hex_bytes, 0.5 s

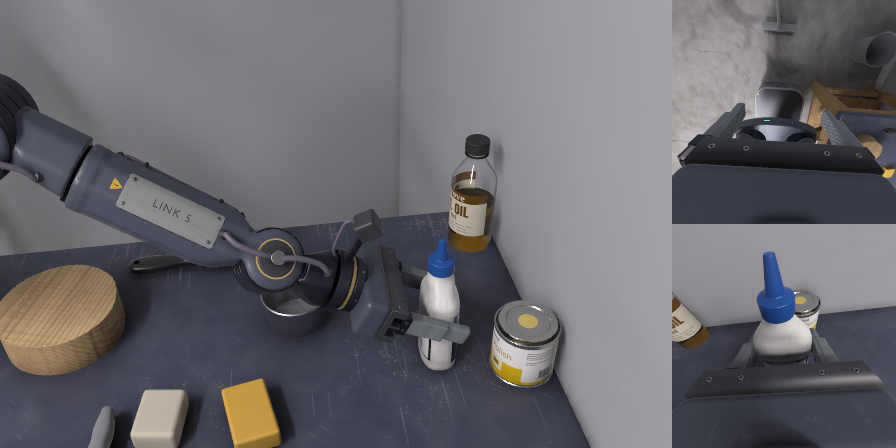R 107 573 589, 91 42 6, 7 0 -100, 66. L -847 332 923, 0 100 0, 99 0 10, 110. Camera 644, -3 60 80, 100 4 0

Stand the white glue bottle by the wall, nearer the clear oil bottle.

87E7C07E07FC7F47F6736800800800800800800000
